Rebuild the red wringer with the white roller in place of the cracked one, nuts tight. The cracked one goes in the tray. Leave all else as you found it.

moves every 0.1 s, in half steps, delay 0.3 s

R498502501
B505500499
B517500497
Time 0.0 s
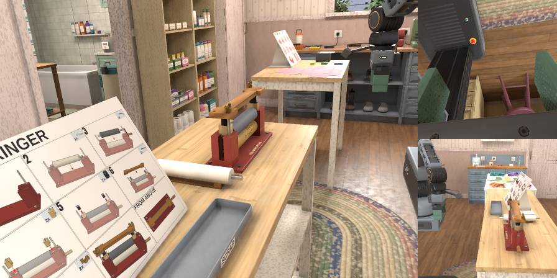C520 R627560512500600500536500593094e635469439

B532500494
B544500491
B552499489
B554499488
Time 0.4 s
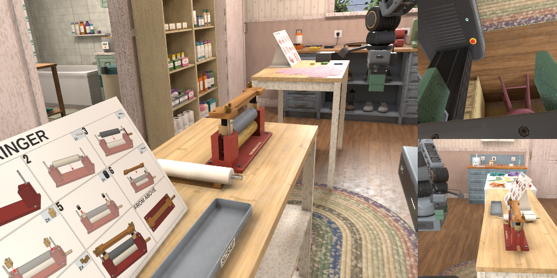C520 R623560513499600501536500593094e633469440

B551499490
B543500493
B529500495
B513500498
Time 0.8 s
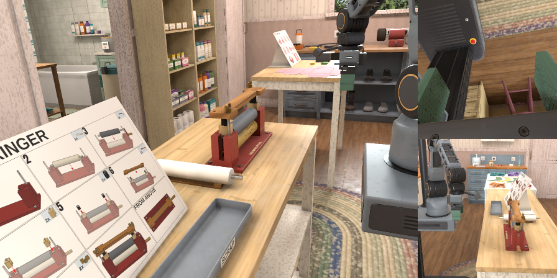C520 R604560522500600501539499592094e614469449

hold
hold
hold
R497504503
